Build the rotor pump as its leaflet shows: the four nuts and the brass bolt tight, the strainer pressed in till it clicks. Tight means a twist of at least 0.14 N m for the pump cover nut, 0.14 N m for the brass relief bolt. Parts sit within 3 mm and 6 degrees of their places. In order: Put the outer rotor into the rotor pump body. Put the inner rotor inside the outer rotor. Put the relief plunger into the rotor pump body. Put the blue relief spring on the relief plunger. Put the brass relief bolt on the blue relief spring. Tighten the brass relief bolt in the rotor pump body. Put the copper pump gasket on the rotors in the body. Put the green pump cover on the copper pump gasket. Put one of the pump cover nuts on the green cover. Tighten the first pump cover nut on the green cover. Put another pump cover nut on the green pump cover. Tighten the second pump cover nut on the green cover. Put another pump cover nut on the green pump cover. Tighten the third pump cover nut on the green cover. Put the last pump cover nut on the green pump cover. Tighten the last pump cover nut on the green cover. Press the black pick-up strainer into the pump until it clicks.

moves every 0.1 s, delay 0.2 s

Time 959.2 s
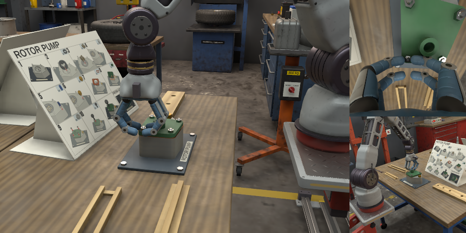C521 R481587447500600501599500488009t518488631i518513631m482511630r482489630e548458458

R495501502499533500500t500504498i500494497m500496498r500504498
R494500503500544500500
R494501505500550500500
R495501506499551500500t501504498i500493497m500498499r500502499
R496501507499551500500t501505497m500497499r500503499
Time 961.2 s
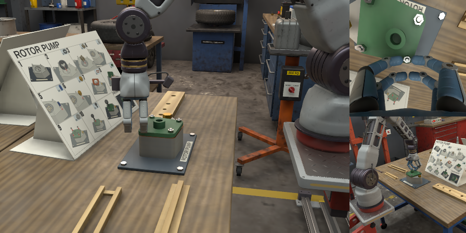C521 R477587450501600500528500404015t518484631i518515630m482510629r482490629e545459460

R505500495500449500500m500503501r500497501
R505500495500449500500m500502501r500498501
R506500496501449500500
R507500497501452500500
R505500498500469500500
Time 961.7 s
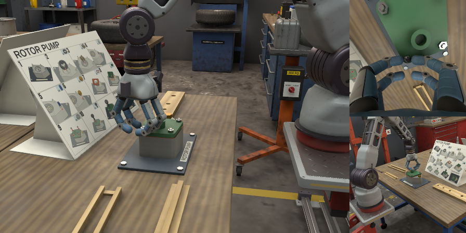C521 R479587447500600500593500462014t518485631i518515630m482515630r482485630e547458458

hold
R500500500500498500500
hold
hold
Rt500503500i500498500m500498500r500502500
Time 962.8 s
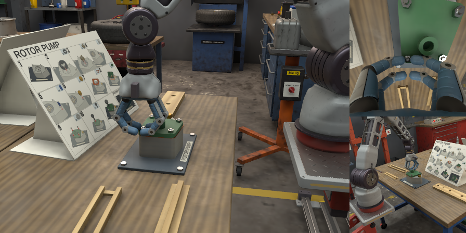C521 R479587447500600500594500466010t518488630i518513630m482509629r482491629e547458458

R494501505500551500500t500505498i500493497m500497499r500503499
R496501507500551500500i500492497m500497499r500503499
R497501507499552500500t500506497i500492496m500497498r500503498
R499501508499552500500t500506497i500491495m500497498r500504498
R500501508499551500500t500506497m500497498
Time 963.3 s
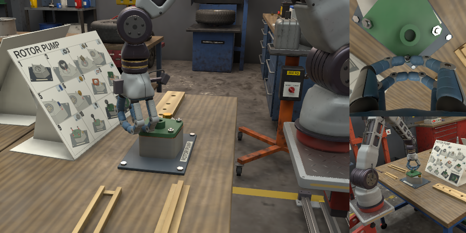C521 R477587449500600500541500409008t518488630i518512630m482507628r482493628e545459460

R501501508500551500500t500507497i500491495m500496498
R502501507500548500500t500505497i500493496m500497498
R502501504500531500500t500502499i500497499m500499500r500501500
Rt500500499i500499500m500501500r500499500
R500501498500494500500i500501500
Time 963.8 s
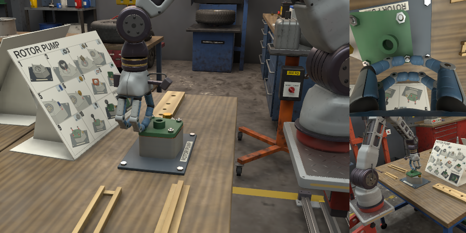C521 R477587453500600500457500410009t518487631i518512630m482506627r482494628e545459461

R499501497500483500500t500499500m500501500r500499500
R499501495500471500500t500499500i500502500m500501500r500499500
R499500494500462500500t500498500i500502500m500502500r500498500
R500500493500457500500t500498500i500501500
R500500493500456501500m500503500r500497500
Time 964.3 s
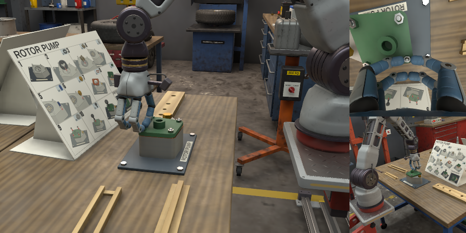C521 R477587452501600500481500402012t518486630i518514630m482508628r482492628e545459460

R501500493500456501500t501500500m500504501r500496501
R502500494501458500500m500504502r500496502
R502501496501473500500i500501500m500503502r500496502
R501502499500489500500
R500502501m500502501
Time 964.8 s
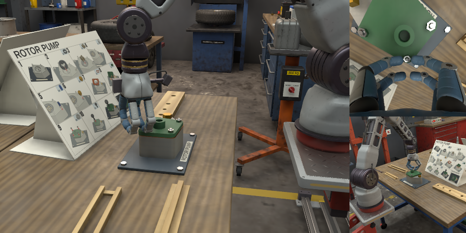C521 R477587449500600500553500415014t519485630i518514630m482513629r482487629e545459459

R500502500
R500501500
hold
hold
R501499499500492500500
R502498498500482500500
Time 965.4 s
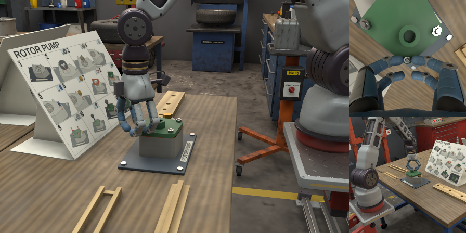C521 R477588449500600500556500417015t519485630i518515630m482515630r482485630e545459459

R503499496500468500500
R504501496501460500500t500502500i500499500m500499500r500501500
R504501497501470500500t500505500i500495500m500495500r500504500
R502501499500487500500
Rt500501500i500495500m500495500r500504500
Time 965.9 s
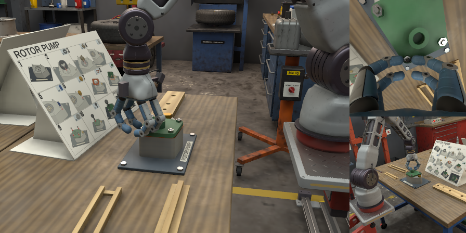C521 R479588447500600500587500450013t519486630i518515630m482514630r482486630e546459458

R500501500t500498500i500501500m500495500r500504500
Rm500495500r500504500
Rm500495500r500504501
Rr500504500
Rt500508497i500489495m500490494r500510494
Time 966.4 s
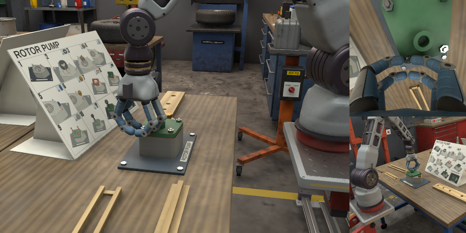C521 R479588447500600500589500455011t519486630i518514630m482507631r482492630e546459458

Rt500515492i500479487m500481485r500519485
Rt500519488i500473480m500475478r500524479
hold
R500500500500502500500i500472479r500525480
R499501501500511500500t499518487
R497501502500522500500
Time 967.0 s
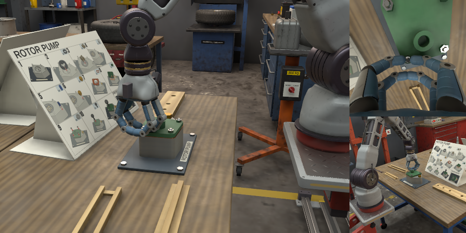C521 R479588447500600500589500454007t519489630i518512630m482504630r482494629e546459458

R497501503500528500500
R497501503500529500500
R497501503499529501500
R497501503499529501500
R498501503499530500500
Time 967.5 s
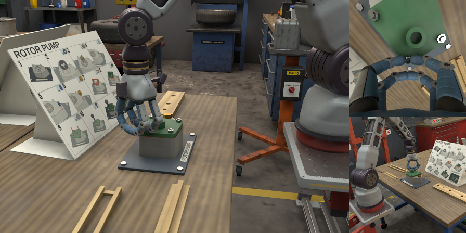C521 R478587449501600501565500424008t518489630i518512631m482504630r482494629e545459459

R498502503500528500500
R499502502500519500500
Rt501515490i500477484m500480485r500520486
R501502500t500506497i500491496m500492496r500508496
Rt500500499i500500501m500499500r500501500
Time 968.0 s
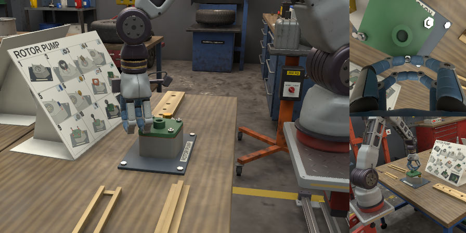C521 R476587450500600500530500405009t518488631i518513631m482504630r482494629e545459459

R501501500t500500499i500501500m500501500r500499500
R501500500t500499499
Rt500499500i500502500m500500499r500500499
Rt500497500i500504500m500502499r500498499
Rt500496500i500505500m500506500r500494500
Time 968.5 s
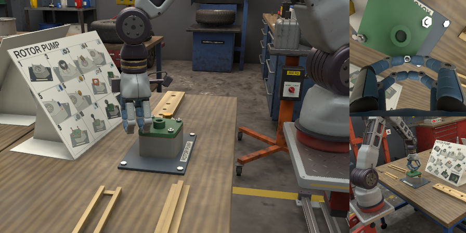C521 R477587450500600500529500404012t518486631i518514631m482507630r482492630e545459460

Ri500503500m500508500r500494500
Rt500500499i500500499r500495501
Rt500502500i500498500
R500500500500499500500
R500500499500492500500i500498500r500499500
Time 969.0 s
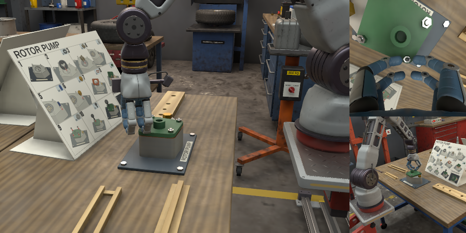C521 R477587450500600500529500404017t518484631i518516631m482514630r482486630e545459460

R501500498500483500500
R502501496500472500500
R503501495500467500500t500502500i500498500m500499500r500502500
R502501497500476500500t500505500i500495500m500495500r500505500
R501501499t500505500i500495500
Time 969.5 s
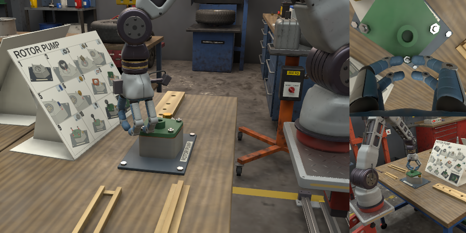C521 R478588448500600500564500423013t518486631i518514631m482514630r482486631e545459459

R500501500500498500500t500499500i500495500m500495500r500505500
Ri500497500m500495500r500505500
Ri500500499m500495500r500505500
Rm500495500r500504500
Rt500508496i500488494m500491494r500510494
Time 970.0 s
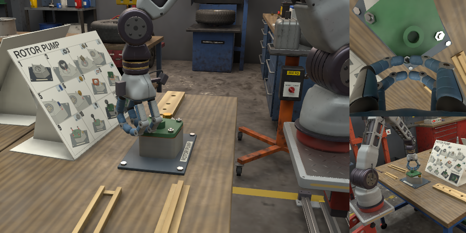C521 R478588448500600500567500426010t518486631i518511631m482507631r482493631e545459459

Rt500515491i500477486m500481485r500519485
Rt500519487i500471479m500476479r500524478
hold
Rt501519487i500471478r500524480
R499501501500502501500
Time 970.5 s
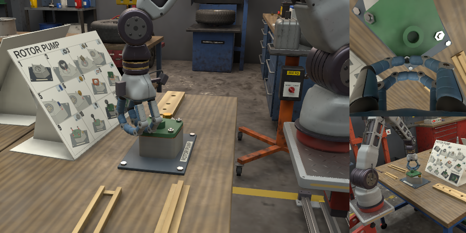C521 R478587448500600500567500426007t518488630i518511631m482505629r482495629e545459459

R498501502500512500500
R497501503500523500500
R497502504500530500500
R498502505500532501500
R498502505499532500500
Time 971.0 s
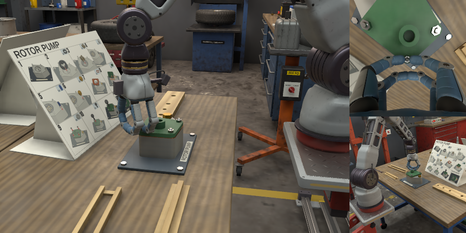C521 R477587449500600500546500411008t520487631i518512631m482505629r482495629e545459459

R499502505499530500500
R499502503500520500500i500469476
Rt499515490i500475483m500481486r500520486
Rt499505497i500490495m500493496r500508496
R499501500t500499500i500499500m500499500r500501500
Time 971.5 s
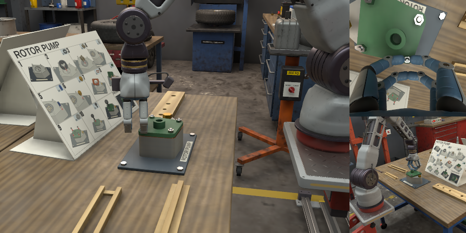C521 R477587451501600500509500400009t520487631i518512632m482505629r482495630e545459460

Ri500501500m500501500r500499500
Rt500499500
R500501500t500499500i500501500m500500499r500500499
R500500500t500497500i500503500m500502499r500498499
Rm500507500r500493500
Rt499499500i500502499m500507501
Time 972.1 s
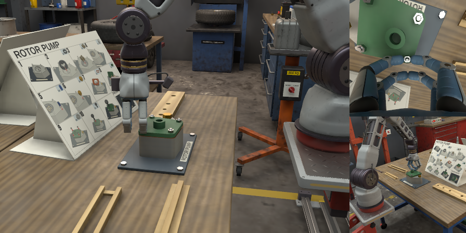C521 R476587451500600500509500400012t519485631i518513632m482507630r482493630e545459460

Rt499501500i500500499r500494501
hold
R500497501500501500500i500500499m500502500r500498500
R501482506500504500500m500502500
R503467516500509501500i500501500r500499500
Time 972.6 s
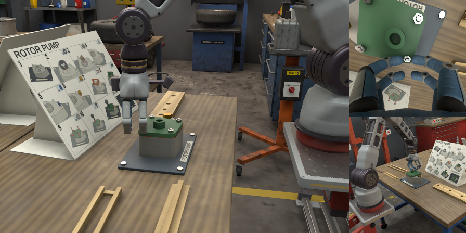C521 R476587451500600500508500400015t518484631i518515631m482514630r482485631e545459460

R507472539500523501500
R511491559499535500500
R510513554499532499500
R507524534500521500500
R503522515501510500500
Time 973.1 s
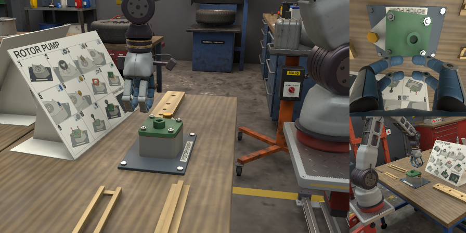C521 R480578468500600499473499404016t518484631i518516631m482516630r482484630e552455469

hold
hold
hold
hold
R500503499
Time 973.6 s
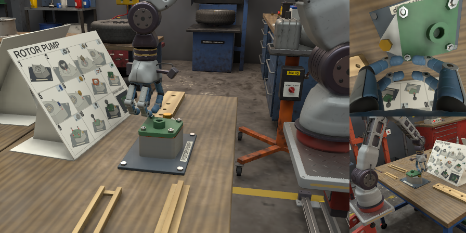C521 R481585474499600500460500408016t518484631i518516631m482516630r482484630e550456470

R500506499i500499500m500499500r500501500
R500508500
R500506500500499499500
R500504500
R500502500500500500500
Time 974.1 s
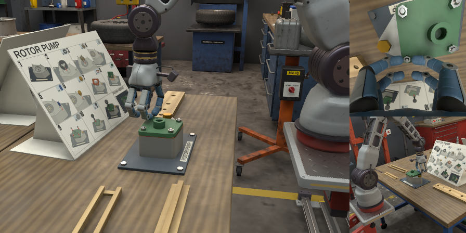C521 R481587474500600500461500408015t518484631i518515631m482515630r482485630e548457470

hold
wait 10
R500501500500499500500t500502500i500497500m500498500r500503500
R500500500500498500500t500504500i500495500m500495500r500505500
Rt500504500
Rt500504500i500495500m500495500r500505500
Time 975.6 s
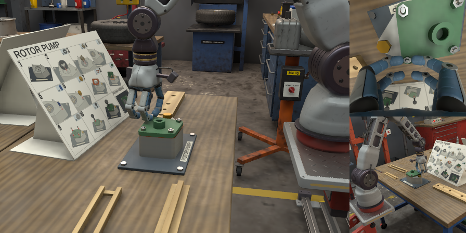C521 R481588474500600500462500407011t518486630i518513630m482513630r482488630e547457471

Rt500499500i500499500m500495500r500505500
Rm500495500r500505500
Rt500500499i500498499m500500499r500501500
Rt500508495i500488493m500491493r500510493
Rt500515491i500478486m500481486r500519485
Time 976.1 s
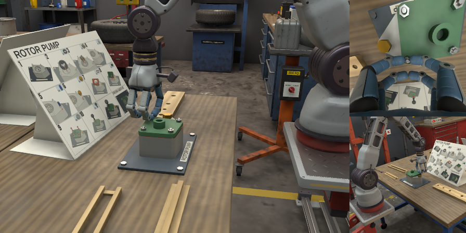C521 R481588474500600500462500407009t518487630i518512631m482507631r482493631e548457471

Rt500519487i500472478m500476481r500524480
Rr500522481
R500501500500501500500t500519487i500471478r500523481
R500501501500510500500
R501501502500520501500i500471477
R502501503500526501500
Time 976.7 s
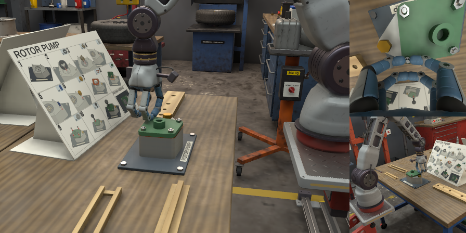C521 R481587474501600500459500409007t518489630i518511631m482505628r482495629e548457471

R502502503500527500500
R502502503500527500500
R503502503500528500500
R503502503500528501500
R503502502500526500500
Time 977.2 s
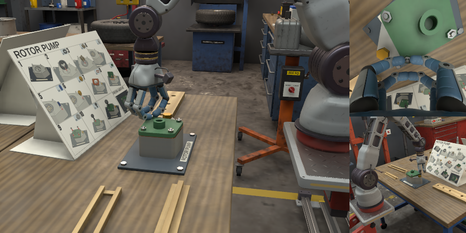C521 R482587476500600500427500432008t518488631i518512632m482505628r482495629e549457471

R502502502500517500500
R501502501500508500500t501516489i500476483m500482487r500519487
Rt500506496i500491495m500493496r500507496
Rt499500500i500500501m500499500r500501500
R500501501500500500500t500499500i500501500m500501500r500499500
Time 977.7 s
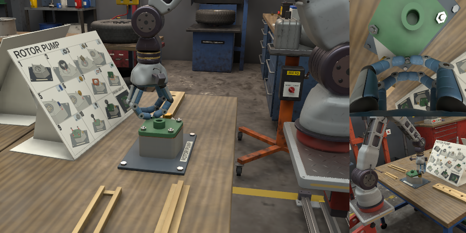C521 R483587476500600500410500456008t519488632i518512632m482505628r482495629e549456471

Rt500499500
Rt500498500i500501500m500500499r500500499
Rt500496500i500503500m500502499r500498499
R500500500t500496500i500504500m500506500r500494500
Rt500499499i500502499m500506501r500493501
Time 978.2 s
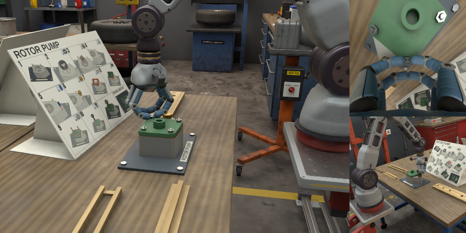C521 R483587476500600500410500456014t518485631i518514632m482508629r482493629e549456472

Rt500501499i500500499m500505502
Rt500502499r500497501
R500498500500502500500t500501500m500503501r500497501
R503487497500511500500
R507477493500524500500
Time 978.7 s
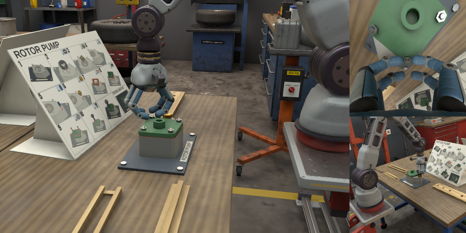C521 R483587476500600500410500457016t518484630i518516631m482514630r482485630e549456471

R513479489500538500500
R516490485499548500500
R517496482499553500500
R516498480499554500500
R516498479500554500500
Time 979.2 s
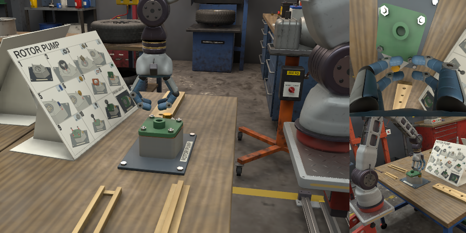C521 R489580470500600500403500522016t518484631i518516631m482516631r482484631e558452469

R515498478500554500500
R514498477499555500500
R513498476499555500500
R512498475499554500500
R510499474499554500500
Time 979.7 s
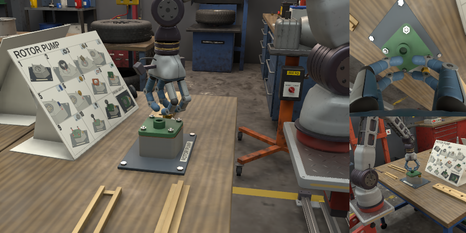C521 R496579460500600500454500589016t518484631i518516631m482516631r482484631e564449464

R508499474499555500500
R507502476499553500500
R505513481499542500500
R503523487499528500500
R501519493500515500500
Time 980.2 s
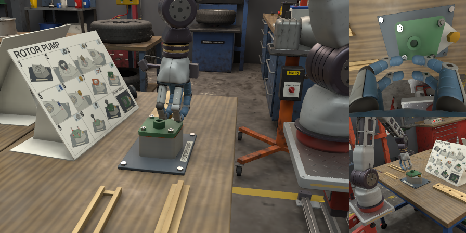C521 R501579448500600500544500590016t518484631i518516631m482516631r482484631e566449460

hold
hold
hold
R500503501
R500506501t500501500i500499500m500499500r500501500
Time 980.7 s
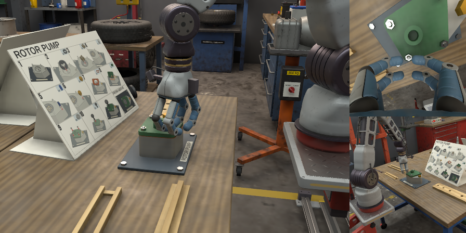C521 R501585445500600500560500580016t518484631i518516631m482516631r482484631e562450459

R500507500
R500506500499499499500
R499504500
R499502500500500500500
hold
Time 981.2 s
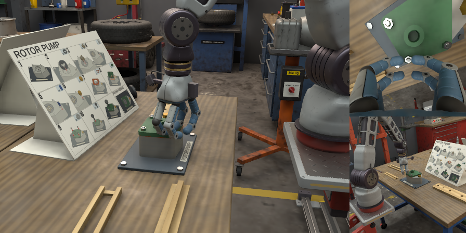C521 R501588445501600500559500581014t518485631i518515631m482515631r482485631e560451458

hold
hold
R500501500
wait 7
Ri500499500m500499500r500501500
R500500500499499500500t500504500i500495500m500495500r500505500
hold
R500500500500499500500t500504500i500495500m500495500r500505500
Rt500504500i500501500m500495500r500505500
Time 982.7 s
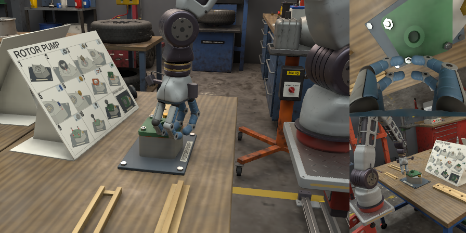C521 R501587446500600500559500581010t518487631i518514631m482512631r482487631e560451459

Ri500500499m500495500r500505500
Rt501504500i500500499m500495500r500505500
R500501500t501502498i500493497m500495497r500505497
Rt500510493i500481490m500485489r500516489
Rt500516487i500472481m500477480r500523480
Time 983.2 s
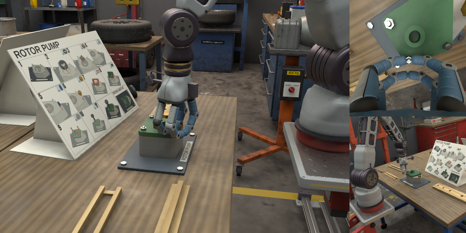C521 R501587445500600500558500581007t519491631i518514631m482506631r482494631e560451458

Rt500519485i500470478m500476479r500524479
R500501500500502500500m500476480
R499501499500510500500r500524480
R498501497499519500500t499517486m500477481r500523481
R497501497499524500500t499517487
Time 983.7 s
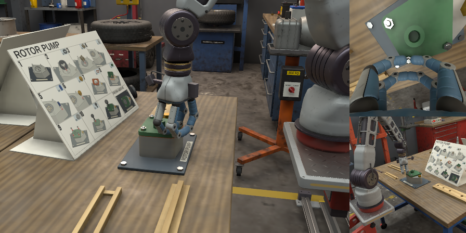C521 R501587446500600500560500580004t519492630i518512631m482504628r482496629e560451458

R497501497499526499500t500514490i500474481m500480484r500520484
R498501497500526499500t501512492i500477484m500483488r500518487
R498501497500524500500t500509494i500481487m500486491r500515490
R498501498500516500500t500507496i500484490m500489493r500511493
Rt500504498i500489494m500492496r500508496
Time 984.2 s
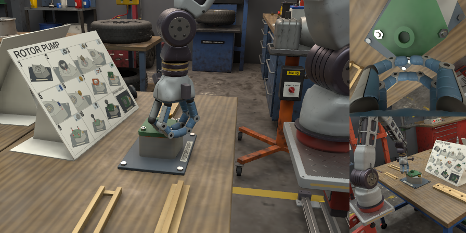C521 R499587444500600500589500546003t519493629i518512631m482504629r482496629e559452458

Rt500502499i500496498m500496498r500504498
R501501498t501500500i500499500m500499499r500502499
Rt500499500i500499500m500499499r500501499
R501500498i500499500m500499499r500501499
Rt500498500i500500499m500499499r500500499
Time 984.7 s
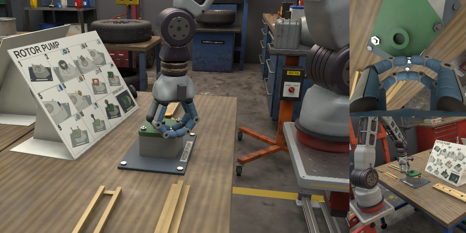C521 R499587444500600500591500540006t519492629i518514632m482506630r482494631e559452458

Rt500496501i500502499m500501499r500499499
Rt500492501i500504498m500507499r500494499
Rt500491502i500504499m500507500r500493500
Rt500495502i500502500
Rt500500501i500499501m500503502
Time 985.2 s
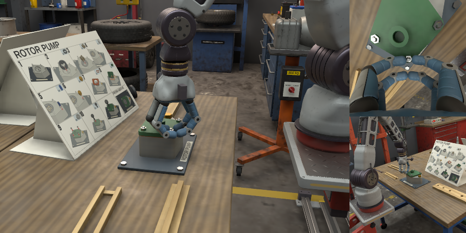C521 R499587444500600500591500540015t519486630i518517630m482510629r482490630e559452458

R500498501500499500500t500501500i500499500m500503501r500497500
R502487505500495500500i500498500
R504476511500490500500
R508477522500480500500
R512487532501470500500
